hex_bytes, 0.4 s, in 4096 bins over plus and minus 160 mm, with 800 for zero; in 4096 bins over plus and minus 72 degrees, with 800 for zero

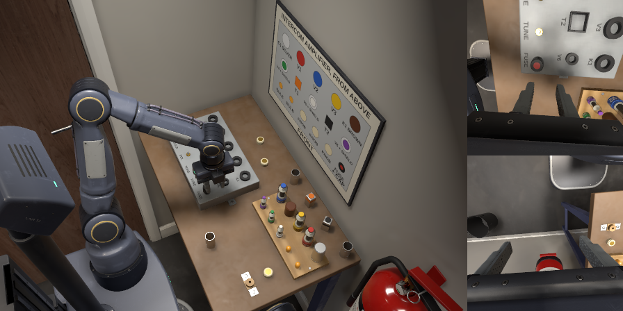R 87 1002 215, 0 100 1, -41 0 91, 110. L -59 1107 721, 1 100 0, 92 -1 39, 35. Camera 1224, 0 80 60, 100 0 0

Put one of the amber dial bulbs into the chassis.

7F77FD8038008008000003F8A2080880F800524BA4
